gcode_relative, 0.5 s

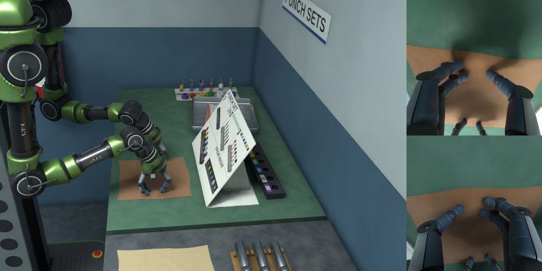R 422 -121 837, -1 0 -100, -100 -1 1, 31, tips 0 -27 145, 12 25 146, -12 16 146. L 416 64 837, -1 0 -100, 100 1 -1, 36, tips 0 31 145, 12 -27 146, -12 -17 146. Base. Camera 380 -1304 1798, 15 84 -52, 99 -15 4

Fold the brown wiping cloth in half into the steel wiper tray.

T1 G91 G1 X0.8 Y0.0 Z-0.4 A0.0 B0.0 C0.0 S0.0
T1 M100 (thumb) 0.0 16.1 -4.6
T1 M100 (index) 0.0 -15.1 -3.2
T1 M100 (middle) 0.0 -14.4 -3.6
T2 G91 G1 X0.7 Y0.0 Z-0.3 A0.0 B0.0 C0.0 S0.0
T2 M100 (thumb) 0.0 -20.4 -6.5
T2 M100 (index) 0.0 18.0 -4.9
T2 M100 (middle) 0.0 17.8 -5.6
